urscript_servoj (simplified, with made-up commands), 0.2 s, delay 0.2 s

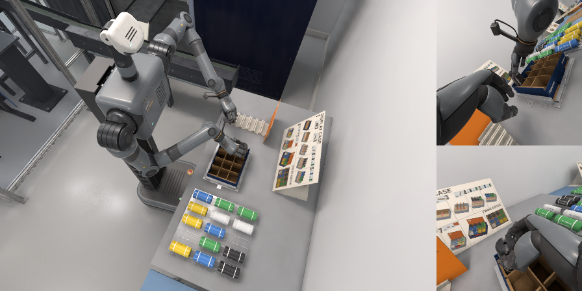R joints 4 0 -43 100 135 69 -62, 521 76 124, 60 42 -68, 59 -81 2, 40, tips 17 19 124, 26 76 125, 6 74 124, -14 43 56. L joints -10 85 -33 129 111 1 -54, 413 228 129, 30 -30 -91, -65 63 -42, 20, tips 17 -29 123, 25 -65 124, 6 -65 124, -13 -40 66. Torso joints 805. Base. Camera 535 -560 1275, -11 47 -88, 97 26 2
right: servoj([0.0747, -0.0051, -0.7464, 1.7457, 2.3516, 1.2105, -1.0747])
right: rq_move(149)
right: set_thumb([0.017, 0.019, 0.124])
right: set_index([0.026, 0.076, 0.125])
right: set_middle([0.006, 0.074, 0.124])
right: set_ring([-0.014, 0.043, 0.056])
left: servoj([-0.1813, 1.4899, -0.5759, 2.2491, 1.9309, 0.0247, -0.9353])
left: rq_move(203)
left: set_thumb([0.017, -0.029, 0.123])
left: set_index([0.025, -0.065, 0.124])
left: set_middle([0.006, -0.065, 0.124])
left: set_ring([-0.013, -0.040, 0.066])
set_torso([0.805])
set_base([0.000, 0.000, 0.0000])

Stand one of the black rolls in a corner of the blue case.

right: servoj([0.0702, -0.0054, -0.7516, 1.6755, 2.3265, 1.1615, -1.0147])
right: rq_move(185)
right: set_thumb([0.017, 0.023, 0.123])
right: set_index([0.026, 0.074, 0.125])
right: set_middle([0.006, 0.072, 0.124])
right: set_ring([-0.014, 0.044, 0.056])
left: servoj([-0.1822, 1.4900, -0.5754, 2.2496, 1.9305, 0.0250, -0.9355])
left: set_ring([-0.013, -0.041, 0.066])
set_base([0.000, 0.000, -0.0001])
